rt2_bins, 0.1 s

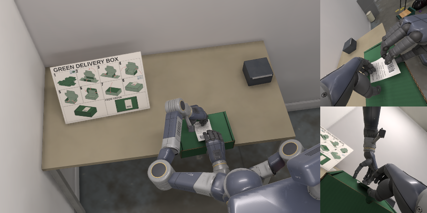R 445 285 909, 85 17 -50, 49 10 87, 23, tips 15 28 125, 21 66 126, 4 65 125, -12 65 122, -28 68 110. L 519 326 894, 0 8 -100, -40 91 7, 46, tips 15 -16 124, 21 -77 125, 4 -77 125, -12 -77 122, -28 -79 109. Base. Camera -417 431 2539, 54 3 -84, -2 -100 -5

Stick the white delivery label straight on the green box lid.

0 123 127 129 128 128 128 195 128 128 128 128 128 128 128 128 128 128 128 128 128 128 128 128 128 128 128 128 128 122 128 128 128 128 128 128 128 128 128 128 128 128 128 128 128 128 128 128
